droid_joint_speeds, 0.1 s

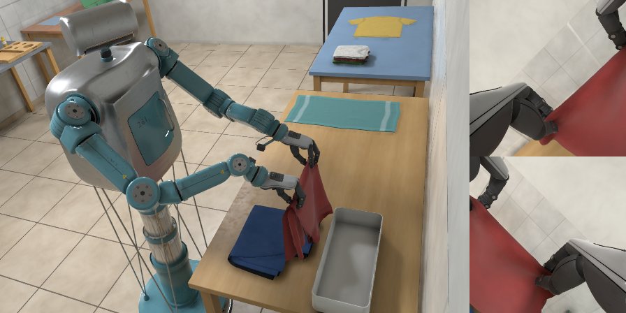R joints 49 16 -55 74 7 -51 48, 640 -93 1102, 34 4 -94, 93 11 34, 2, tips 19 33 125, 21 51 126, 2 50 124. L joints 42 9 -41 74 -5 -57 44, 639 106 1102, 34 1 -94, -94 -1 -34, 3, tips 12 -32 125, 22 -49 125, 4 -51 126. Torso joints 527. Base. Camera 899 -989 1971, -36 73 -58, 93 35 -13

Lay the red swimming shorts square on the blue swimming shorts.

[-0.18, -0.08, 0.02, -0.10, -0.36, 0.14, 0.23, 1.00, 0.000, 0.000, 0.000, 0.000, 0.000, 0.000, 0.000, 0.000, 0.000, -0.08, -0.02, -0.01, -0.11, -0.10, 0.16, 0.08, 1.00, 0.000, 0.000, 0.000, 0.000, 0.000, 0.000, 0.000, 0.000, 0.000, 0.000, 0.000, 0.000, 0.00]
